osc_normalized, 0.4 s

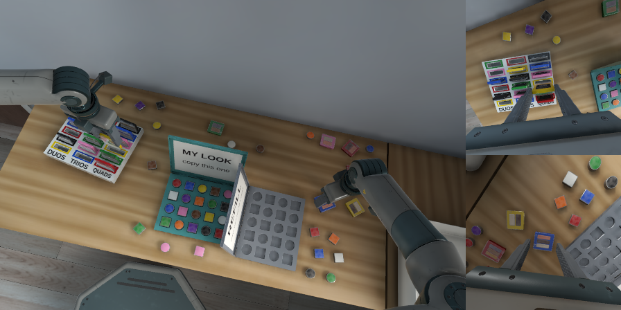R 538 -591 41, 1 0 -100, -49 87 0, 68. L 594 104 123, 0 -1 -100, -24 -97 1, 57. Camera 251 -254 978, 38 -2 -93, 14 -99 7

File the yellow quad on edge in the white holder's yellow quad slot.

[-0.005, -0.004, -0.115, 0.004, 0.015, 0.000, -0.06, 0.001, 0.004, -0.215, 0.002, 0.001, 0.013, 0.20]
